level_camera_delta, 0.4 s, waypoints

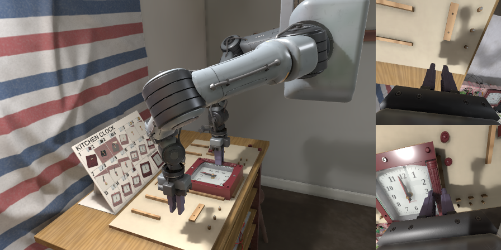R 103 622 1102, 0 100 0, 43 0 90, 19. L -70 583 740, 0 100 0, 90 0 -43, 18. Base. Camera 697, -2 37 93, 100 6 0

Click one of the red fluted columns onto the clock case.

R500497500500500500481 L500499499500500500500 B500500500
